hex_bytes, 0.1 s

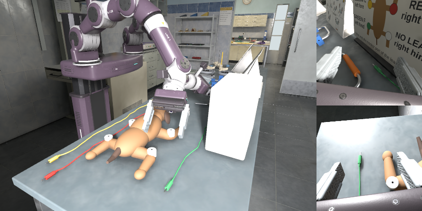R 13 266 491, -25 65 -72, -94 1 33, 94. L 274 270 940, 81 30 50, 37 40 -84, 94. Base. Camera 1257, 0 36 93, 100 0 0

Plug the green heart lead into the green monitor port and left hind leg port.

7AE8018448008008000007AA82D81D800800800000800800800
